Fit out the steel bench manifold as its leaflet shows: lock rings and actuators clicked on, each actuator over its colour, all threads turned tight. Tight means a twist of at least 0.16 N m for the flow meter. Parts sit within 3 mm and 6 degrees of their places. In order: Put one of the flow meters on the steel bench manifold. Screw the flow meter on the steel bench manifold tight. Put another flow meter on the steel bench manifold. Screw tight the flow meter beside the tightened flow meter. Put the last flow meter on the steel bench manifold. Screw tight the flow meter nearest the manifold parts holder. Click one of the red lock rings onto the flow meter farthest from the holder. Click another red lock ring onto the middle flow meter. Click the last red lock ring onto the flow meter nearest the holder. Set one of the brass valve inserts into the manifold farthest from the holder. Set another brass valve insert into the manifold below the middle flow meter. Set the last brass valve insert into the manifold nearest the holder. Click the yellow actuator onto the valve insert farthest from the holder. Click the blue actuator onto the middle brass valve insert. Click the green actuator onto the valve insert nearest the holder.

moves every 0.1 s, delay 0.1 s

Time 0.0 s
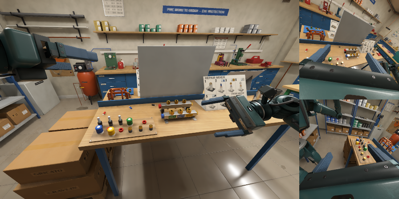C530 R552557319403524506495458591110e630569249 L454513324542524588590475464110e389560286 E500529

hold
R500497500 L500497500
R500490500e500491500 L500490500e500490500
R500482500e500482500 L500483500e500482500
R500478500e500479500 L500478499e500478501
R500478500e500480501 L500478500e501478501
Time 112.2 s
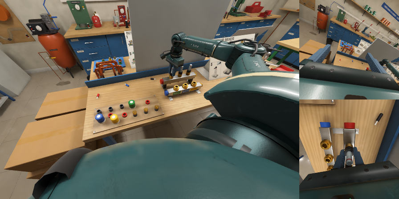C550 R539605395500600500466500594025e583544334 L406505283484524596594475522110e375553214 E465550

R501500500500555500500
R501500500500555500500
R501500500499555500500
R501500500500555500500
R501499499500555500500
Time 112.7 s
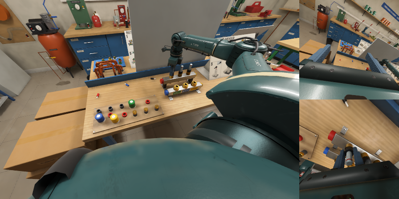C550 R539604395501600499564500577025e583542335 L406504283484524596594475522110e375552215 E465550

R501499499500555500500
R501499499500554500500
R500499499500554500500
R500499499500555500500
R500499499500555500500
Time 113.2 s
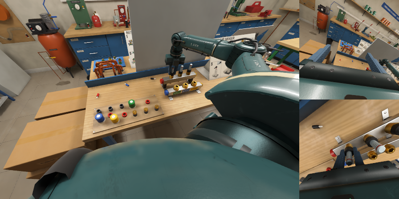C550 R539604395501600499599499484025e583543334 L406504283484524596594475522110e375552214 E465550

R500499499500555500500e500498500
R500499499500555500500
R500499499500555500500
R500499499500553500500
R500499499500549500500
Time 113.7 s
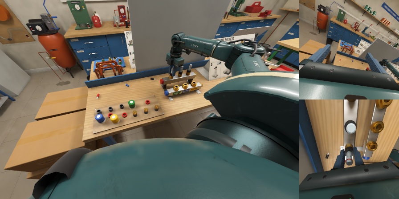C550 R539605395500600499536499407025e583544334 L406505283484524596594475522110e375553214 E465550

R500499500500542500500
R500499500500531500500
R500499500500519500510
R500499500500503500500
R500499499500489500500
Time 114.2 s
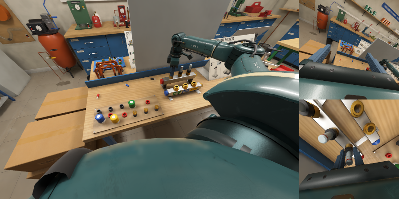C550 R539605395500600499479499402033e583544334 L406505283484524596594475522110e375553214 E465550

R500500500500474500500
R500500500500462500500e500495501
R500500500500453500500
R500499500500448500500
R500500500500446500500
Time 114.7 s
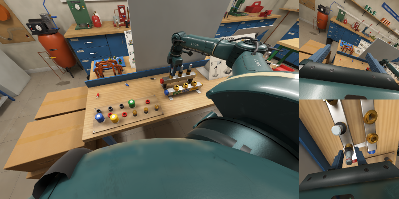C550 R539603395500600499542499409035e583542335 L406504283484524596594475522110e375552215 E465550

R500501500500446500500
R500500500500446500500
R500500500500445501500
R500500500500445501500
R500500500500446500500
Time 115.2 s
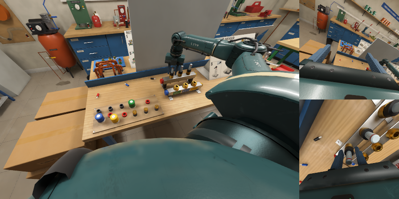C550 R539603395500600499598499480035e583542335 L406504283484524596594475522110e375552215 E465550

R500500500500445500500
R500500500500445500500
R500500500501446500500e501496500
R500500500501445500500
R500500500500445500500
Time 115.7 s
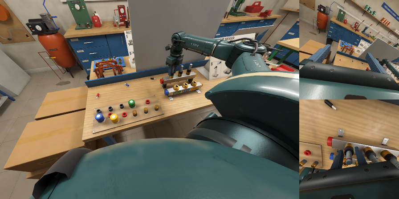C550 R539604395501600500560500580035e583542334 L406504283484524596594475522110e375552215 E465550

R500500500500446500500
R500500500500446500500
R500500500500445500500
R500500500500445500500
R500500500500446500500
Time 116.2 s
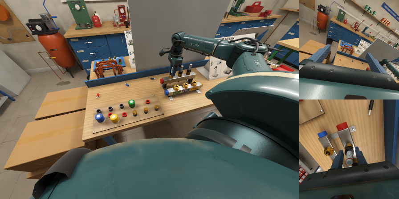C550 R539604395501600500461500592035e584542334 L406504283484524596594475522110e375552215 E465550

R500500500500445500500
R500500500500446500500
R500500500500451500500
R500500500500458500500e499498501
R500500500500469500500
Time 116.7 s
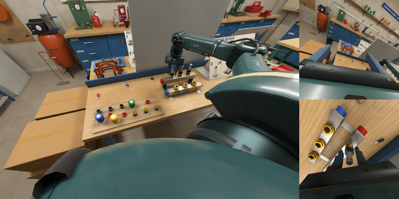C550 R539604395500600500402500519035e584543334 L406504283484524596594475522110e375552214 E465550

R500500500500480500500
R500500500500490500500
hold
hold
R500500500500507500482
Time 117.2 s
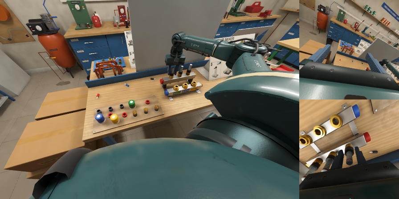C550 R539604395500600500400500493035e584543334 L406505283484524596594475522110e375553214 E465550

R500500500500516500500
R500500500500527500500
R500500500500537500500
R500500500500544500500
R500500500500548500500
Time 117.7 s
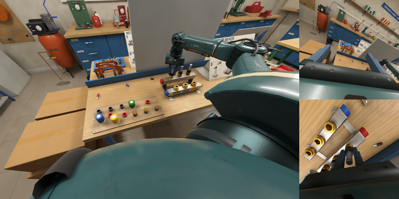C550 R539604395500600500408500539025e584543334 L406505283484524596594475522110e375553214 E465550

R501500500500550500500e500496501
R501500500500550500500
R501500500499550500500
R501500500499550500500
R501500500500550500500
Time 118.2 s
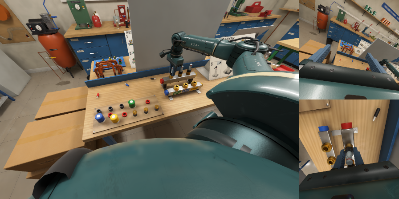C550 R539604395500600500477500597025e583542334 L406504283484524596594475522110e375552215 E465550

R501500500500551500500
R501500500500551500500
R501500499500550500500
R501500499499549500500
R501500499499550500500
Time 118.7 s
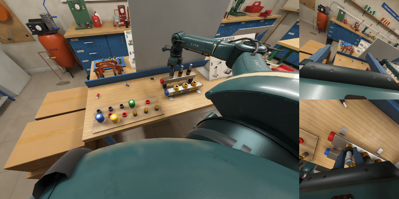C550 R539604395500600500566500575025e583543334 L406504283484524596594475522110e375552214 E465550

R501499499500550500500
R501499499499550500500
R501499499499550500500e499497501
R501499499500550500500
R500499499500550500500
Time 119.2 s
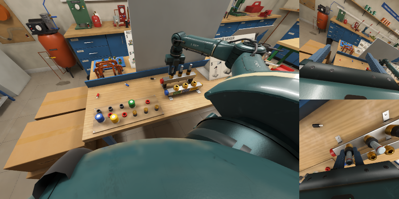C550 R539604395501600499599499489025e583543334 L406504283484524596594475522110e375552214 E465550

R500499499499550500500
R500499499499545500500
R500499499500541500500
R500499499500536500500
R500499499500532500500
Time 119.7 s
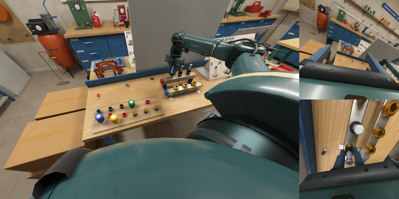C550 R539604395500600499558499419026e583543334 L406504283484524596594475522110e375552214 E465550

R500499500500527500500
R501499500500522500500
R501499500500514500500
hold
hold
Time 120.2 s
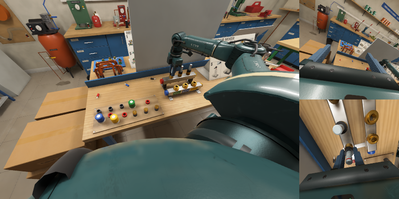C550 R539604395500600499524499403026e583543334 L406504283484524596594475522110e375552214 E465550

R500499500500501500510
hold
hold
hold
hold
hold
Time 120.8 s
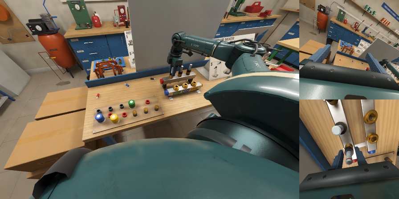C550 R539604395500600499523499403036e583543334 L406504283484524596594475522110e375552214 E465550

R500489499500499500507
R500477499
R498466497500496499500
R494464493500491498500e500488501
R487477486501483497500e501490500
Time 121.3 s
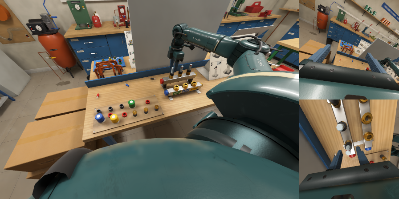C550 R538591393501600500530499405043e584540334 L406504283484524596594475522110e375552214 E465550

R481494479502476495500
R479505478503473495500
R478510478503472495500
R479513479503473496500
R479515480504473496500
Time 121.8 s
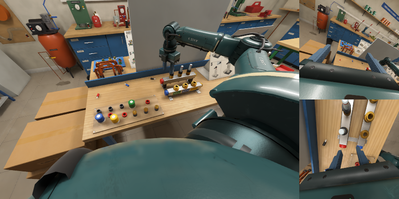C550 R527593382508599508572499430043e584540334 L406504283484524596594475522110e375552214 E465550

R480515480504473497500
R479515480504473498500
R479515480505473498500
R478515480505473498500
R478514480505473499500
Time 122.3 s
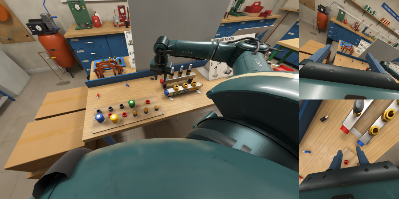C550 R515601371506598521597499476043e583542335 L406504283484524596594475522110e375552214 E465550

R478514480505473500500
R478515480506473500500e498503501
R477515480506473501500e498502501
R477516480505473501500
R479518480505474501500
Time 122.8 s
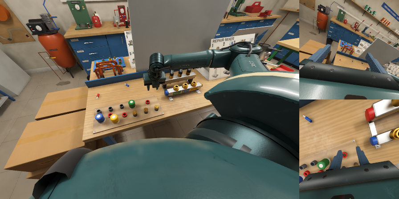C550 R503610360492595531596499527043e581545335 L406505283484524596594475522110e375553214 E465550

R482519484504480502500
R487520487502487502500
R493518493501493501500
R497514498
R500508500
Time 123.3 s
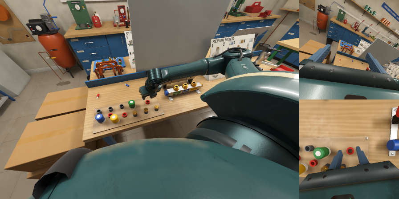C550 R497620354483593532588499548043e579549336 L406505283484524596594475522110e375553214 E465550

hold
hold
R500500500
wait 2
R500506501
R500513501499500500500
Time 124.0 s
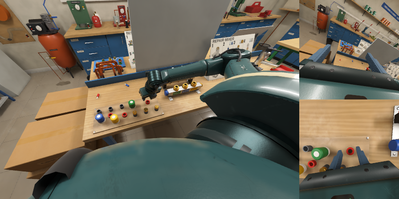C550 R497621355483593532588499548043e579550336 L406505283484524596594475522110e375553214 E465550

R500517500
R499516500
R500514500
R500510500
R500506500
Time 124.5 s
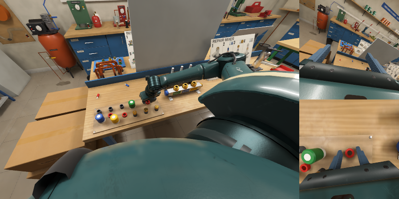C550 R497629355483594531588500548043e578553336 L406505283484524596594475522110e375553214 E465550

hold
hold
R500499500500500500460
R500499500500500500460
R500500500500500500460
R500500500500500500467
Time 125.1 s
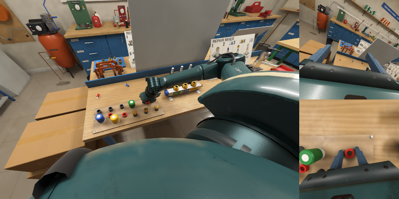C550 R497629355483594531588500548029e577553336 L406505283484524596594475522110e375553214 E465550

hold
hold
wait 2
R501489500500501500500e502493501
R503476502e505488500
R508466506500503500500e511485497
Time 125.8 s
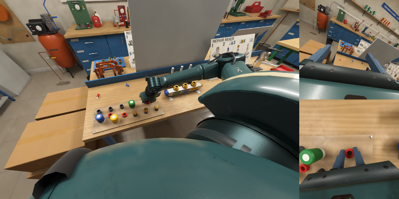C550 R497626355483594531588500547028e579550336 L406505283484524596594475522110e375552214 E465550

R514461510500505500500e517482494
R522462515500507500500
R530466521500508500500
R535472524500509500500
R538477527500509500500
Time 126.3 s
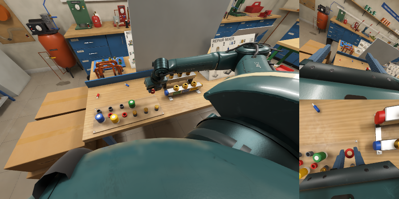C550 R509606363487593533593500537028e591542330 L406505283484524596594475522110e375552214 E465550

R539480528500509499500
R540481528500509499500
R539482528500509500500
R540482528500509500500
R540481528500509500500
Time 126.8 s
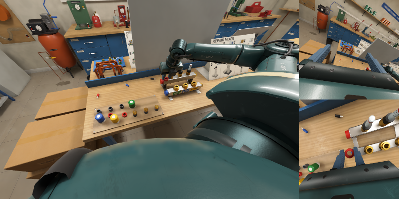C550 R530595378493594534598500520028e600539321 L406505283484524596594475522110e375552214 E465550

R540481528501509500500
R540482528501509499500
R540482528500509499500
R540482527500508500500
R540482527501508500500
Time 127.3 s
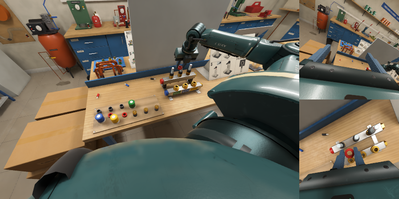C550 R552585393499594535600500504028e604537318 L406505283484524596594475522110e375552214 E465550

R538486526501508500500
R535493524500507499500
R526504519500505499500
R518514513501503500500
R510516507
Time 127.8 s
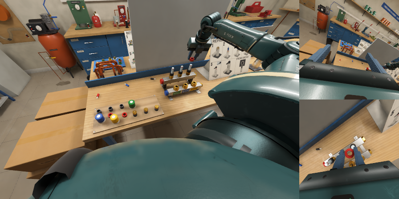C550 R570582405503594535600500492028e602538319 L406505283484524596594475522110e375552214 E465550

R503513502
R499508500
R499503499
R500501500
hold
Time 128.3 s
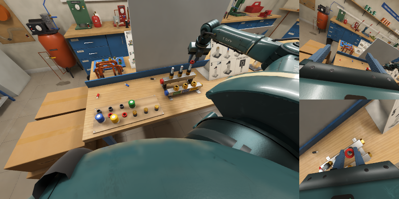C550 R572587406503593536600500491028e603538319 L406505283484524596594475522110e375552214 E465550

hold
hold
R499504500
R499508500
R499511500
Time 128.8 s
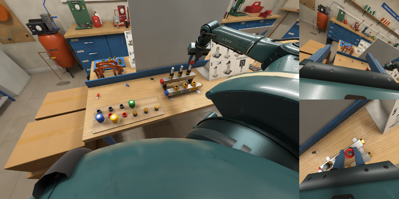C550 R572589407503593536600500491028e603538319 L406505283484524596594475522110e375552214 E465550

R500512500
R500515500
R500519500
R499518500
R499516500
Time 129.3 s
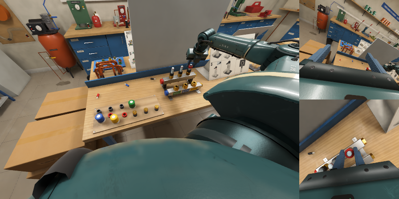C550 R572597407503593536600500491028e602539319 L406505283484524596594475522110e375552214 E465550

R500514500
R500511500
R500512499499500500500
R500514499
R499514499
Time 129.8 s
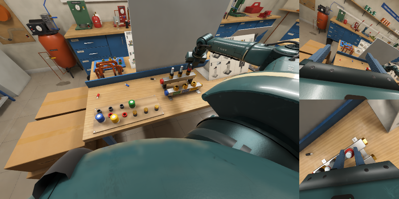C550 R572600407503593537600501491028e602539320 L406505283484524596594475522110e375553215 E465550

hold
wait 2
R499507499
R499503499
R499500499
R499498499
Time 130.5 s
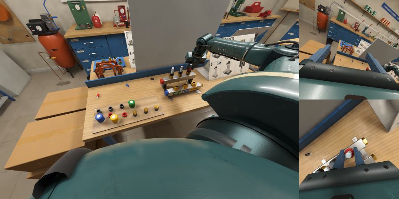C550 R572601407503593536600500491028e602539319 L406505283484524596594475522110e375552214 E465550

hold
hold
R499498499500500500510
hold
hold
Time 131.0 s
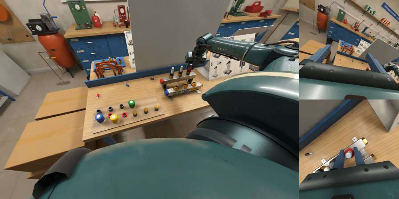C550 R571600407503593536600500491037e602539319 L406504283484524596594475522110e375552214 E465550

hold
R500500501
hold
hold
hold
R499488499500499500505
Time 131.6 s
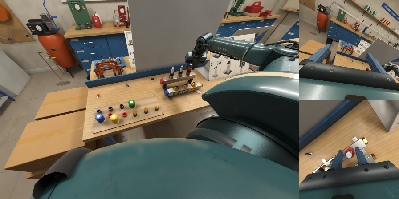C550 R571600407503593536600500491038e602539319 L406505283484524596594475522110e375552214 E465550

R497475498500498500500
R487467491499494500500
R475468483499490500500
R465481475500486499500
R457496470500483500500
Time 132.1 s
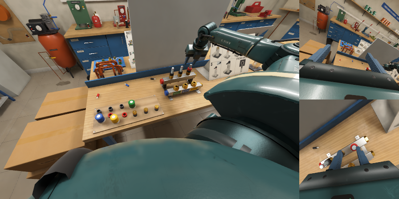C550 R564586401499593536600500502043e604538317 L406505283484524596594475522110e375552214 E465550

R454507468500482500500
R454512469499481500500
R454513469499481500500
R455514468499481500500
R454514468500481500500
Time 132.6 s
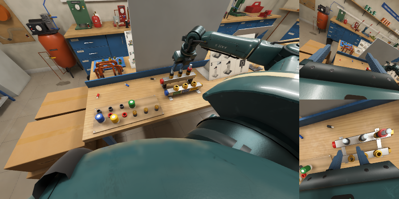C550 R541590386489594533594499533043e604538317 L406505283484524596594475522110e375552214 E465550

R454513468500481500500
R455513468499481501500
R456513468499481501500
R455513468500481500500e481504518
R455513468500481500500
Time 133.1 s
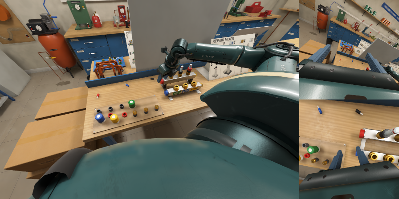C550 R514598366476594526574500567043e596542326 L406505283484524596594475522110e375552214 E465550

R455512469500481500500
R456513468499481500500
R456513468499482500500
R455513467500482500500
R456513468500481501500
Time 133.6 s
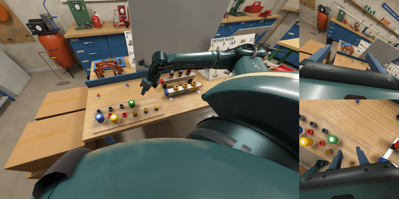C550 R489605349470594516546500589043e579548336 L406505283484524596594475522110e375552214 E465550

R456513467500481501500e461512514
R459513469500483500500e459511512
R461514472500486500500e460512509
R469516478500491500500e466512505
R478517484500495501500e476510502
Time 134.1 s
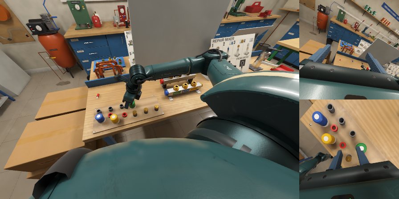C550 R466613332466594506516500599043e558554342 L406505283484524596594475522110e375552214 E465550

R489517491500498501500
R496515497
R499508500
R501503500
R501501500
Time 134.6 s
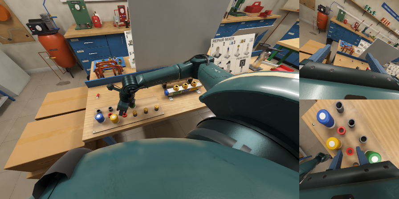C550 R462620329465594505513500599043e554557342 L406505283484524596594475522110e375552214 E465550

hold
hold
R500506499
R500513499499499500500
R500517500
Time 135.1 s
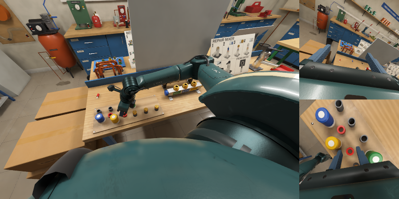C550 R462623329465594504512500599043e554559342 L406505283484524596594475522110e375552214 E465550

R500517500
R501515499
R500510500
R500506500
hold
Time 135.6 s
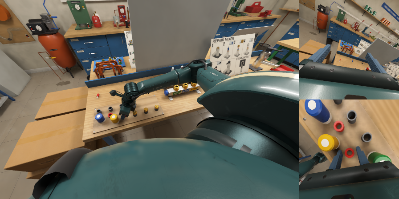C550 R462629329465594504512501599043e554562341 L406505283484524596594475522110e375552214 E465550

hold
R500499500500500500460
R500499500500500500460
R500500501500500500461
hold
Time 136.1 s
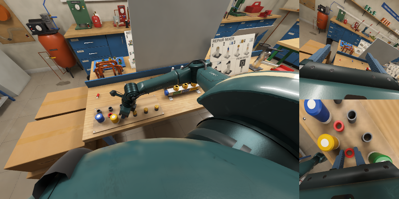C550 R462629329465594504512501599029e554562341 L406505283484524596594475522110e375552214 E465550

R500500500
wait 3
R500488501500501500500
R502474502500503500500
R510464508500506500500
R518461514500510500500
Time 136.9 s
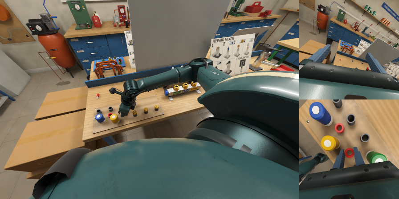C550 R463622329465594505515501599028e557558341 L406505283484524596594475522110e375552214 E465550

R527464522500514500500
R534471528500517500500e533480495
R539478532500518500500e536480492
R541483533500518499500
R542486533500519499500
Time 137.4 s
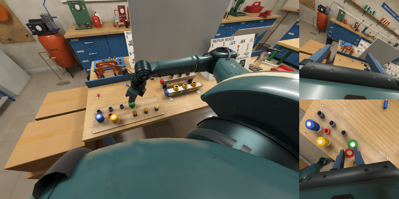C550 R480605344468594515543500590028e575548338 L406504283484524596594475522110e375552214 E465550

R542486533500519500500
R542487534501518500500
R542487534501518499500
R542487534500519500500
R542487533500518500500
